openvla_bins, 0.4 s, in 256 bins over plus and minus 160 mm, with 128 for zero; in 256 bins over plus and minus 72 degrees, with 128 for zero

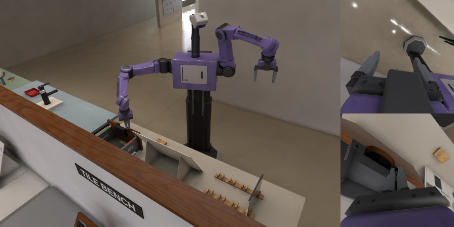R -297 93 1652, 6 83 56, 98 -16 13, 8. L 560 -202 1407, 6 83 56, -96 -10 25, 94. Base. Camera 1157, -6 -83 -56

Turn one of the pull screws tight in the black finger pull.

128 127 128 128 128 128 48 128 128 128 128 128 128 255 128 128 128
